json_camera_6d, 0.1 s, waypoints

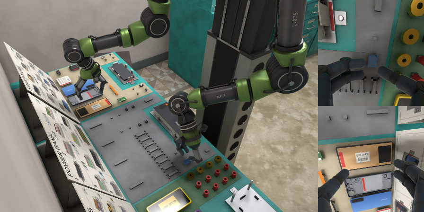R -311 -58 1220, -14 79 60, -81 25 -52, 84, tips 0 -51 146, 12 51 146, -12 51 147. L 109 195 1031, -1 74 67, 56 56 -61, 20, tips 0 20 129, 12 -18 130, -12 -18 130. Base. Camera 1670, 2 -74 -67
{"right": {"position": [-0.311, -0.058, 1.220], "rotation": [0.563, 0.560, -0.608, -0.814, 0.251, -0.523], "gripper": 0.084, "thumb": [0.000, -0.051, 0.146], "index": [0.012, 0.051, 0.146], "middle": [-0.012, 0.051, 0.147]}, "left": {"position": [0.109, 0.195, 1.031], "rotation": [0.832, -0.365, 0.418, 0.555, 0.564, -0.611], "gripper": 0.020, "thumb": [0.000, 0.020, 0.129], "index": [0.012, -0.018, 0.130], "middle": [-0.012, -0.018, 0.130]}, "base": [0.000, 0.000, 0.000]}

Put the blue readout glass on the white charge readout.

{"right": {"position": [-0.311, -0.058, 1.220], "rotation": [0.563, 0.562, -0.606, -0.814, 0.250, -0.524], "gripper": 0.084, "thumb": [0.000, -0.050, 0.145], "index": [0.012, 0.050, 0.146], "middle": [-0.012, 0.050, 0.147]}, "left": {"position": [0.109, 0.197, 1.032], "rotation": [0.832, -0.361, 0.422, 0.555, 0.562, -0.613], "gripper": 0.021, "thumb": [0.000, 0.020, 0.130], "index": [0.012, -0.018, 0.131], "middle": [-0.012, -0.018, 0.130]}, "base": [0.001, 0.000, 0.000]}
